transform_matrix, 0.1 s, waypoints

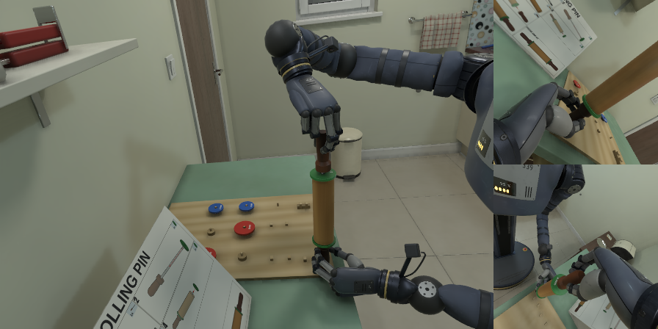R 435 14 345, -2 0 -100, -55 84 1, 18, tips 15 29 125, 24 61 126, 6 62 125, -10 43 56, -22 42 51. L 436 18 61, 56 -82 -6, -83 -56 -2, 18, tips 16 -28 124, 24 -61 125, 6 -62 125, -10 -43 56, -22 -42 50. Base. Camera 447 639 629, 21 -87 -45, -98 -17 -11
right matrix: -0.835 -0.549 -0.019 0.435 -0.549 0.836 0.000 0.014 0.016 0.010 -1.000 0.345; gripper: 0.018; thumb: 0.015 0.029 0.125; index: 0.024 0.061 0.126; middle: 0.006 0.062 0.125; ring: -0.010 0.043 0.056; little: -0.022 0.042 0.051
left matrix: 0.012 -0.827 0.563 0.436 -0.058 -0.562 -0.825 0.018 0.998 -0.023 -0.055 0.061; gripper: 0.018; thumb: 0.016 -0.028 0.124; index: 0.024 -0.061 0.125; middle: 0.006 -0.062 0.125; ring: -0.010 -0.043 0.056; little: -0.022 -0.042 0.050
base: 0.000 0.000 0.000

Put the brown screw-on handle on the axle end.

right matrix: -0.835 -0.549 -0.020 0.436 -0.549 0.836 0.000 0.014 0.017 0.011 -1.000 0.339; gripper: 0.004; thumb: 0.017 0.045 0.121; index: 0.022 0.049 0.122; middle: 0.006 0.058 0.124; little: -0.021 0.041 0.051
left matrix: 0.020 -0.825 0.565 0.436 -0.065 -0.565 -0.823 0.018 0.998 -0.020 -0.064 0.060; gripper: 0.004; thumb: 0.014 -0.045 0.119; index: 0.022 -0.054 0.123; middle: 0.006 -0.054 0.122; ring: -0.011 -0.043 0.055
base: 0.000 0.000 -0.001
